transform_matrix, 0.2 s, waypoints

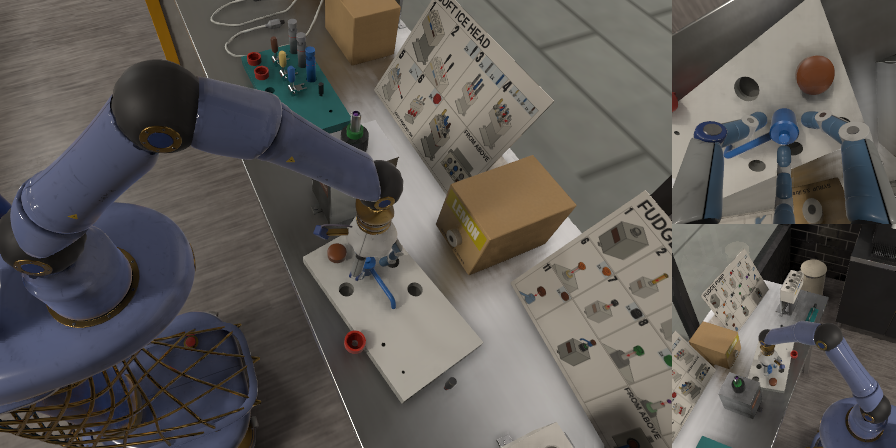R 555 -99 60, 1 0 -100, 75 66 1, 46, tips 0 -31 147, 27 15 147, -27 15 147. Camera 343 -461 847, 19 50 -84, 94 -34 1
matrix: -0.660 0.751 0.012 0.555 0.751 0.660 0.004 -0.099 -0.005 0.011 -1.000 0.060; gripper: 0.046; thumb: 0.000 -0.031 0.147; index: 0.027 0.015 0.147; middle: -0.027 0.015 0.147

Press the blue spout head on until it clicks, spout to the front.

gripper: 0.038; thumb: 0.000 -0.026 0.147; index: 0.022 0.013 0.147; middle: -0.023 0.013 0.147
